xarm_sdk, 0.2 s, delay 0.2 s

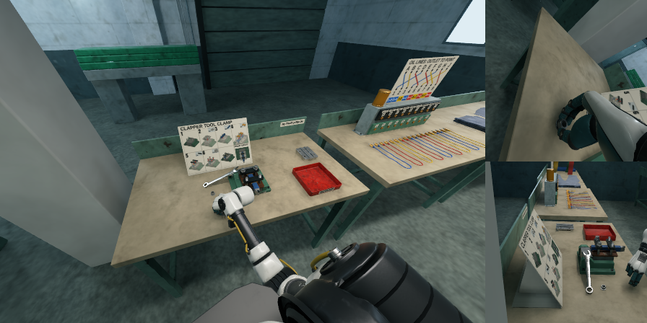R 487 -205 869, 16 -17 -97, 72 70 0, 11, tips 14 33 124, 24 60 126, 6 58 125, -10 43 56, -22 42 51. Base. Camera 63 -49 1568, 65 -41 -65, -53 -85 0
arm.set_servo_cartesian([486.9, -205.1, 869.0, -179.8, 13.4, 134.2])
arm.set_gripper_position(98)
arm.move_thumb(14.2, 32.7, 124.1)
arm.move_index(24.4, 59.9, 125.7)
arm.move_middle(6.0, 57.5, 124.7)
arm.move_ring(-10.0, 42.6, 55.6)
arm.move_little(-21.8, 41.7, 50.5)
base.move(0.0, 0.0, 0.0)

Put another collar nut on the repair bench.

arm.set_servo_cartesian([486.6, -204.8, 865.8, -179.9, 13.5, 134.2])
arm.set_gripper_position(0)
arm.move_thumb(17.0, 45.0, 120.2)
arm.move_index(22.4, 51.9, 122.7)
arm.move_middle(5.9, 55.4, 123.6)
arm.move_ring(-10.5, 42.1, 55.7)
arm.move_little(-21.4, 41.7, 50.5)
